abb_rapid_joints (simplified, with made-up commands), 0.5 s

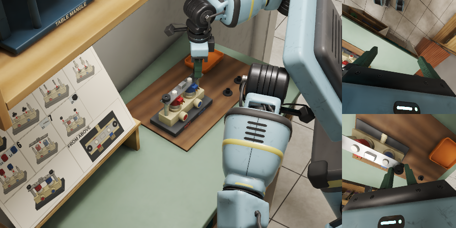R joints 143 47 -101 91 -75 94 27, 549 -282 137, 0 0 -100, 28 -96 0, 30. L joints 150 37 -67 116 131 -113 92, 331 155 301, 0 0 -100, 0 100 0, 110. Torso joints 346. Base. Camera 320 846 1110, 19 -68 -71, -97 -26 -1
T_ROB_R: MoveAbsJ [143.0,46.7,-101.3,91.4,-74.9,94.3,27.4], v10, fine, tool0;
T_ROB_R: g_MoveTo 29.5;
T_ROB_L: MoveAbsJ [150.0,37.4,-67.3,115.5,131.0,-112.6,91.5], v10, fine, tool0;
T_ROB_L: g_MoveTo 110.0;
Set_torso [345.9];
Set_base [0.0,0.0,0.0];

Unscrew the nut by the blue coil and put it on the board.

T_ROB_R: MoveAbsJ [142.9,46.7,-101.2,91.5,-75.0,94.4,26.5], v10, fine, tool0;
T_ROB_R: g_MoveTo 18.5;
Set_base [-0.1,-0.2,0.0];
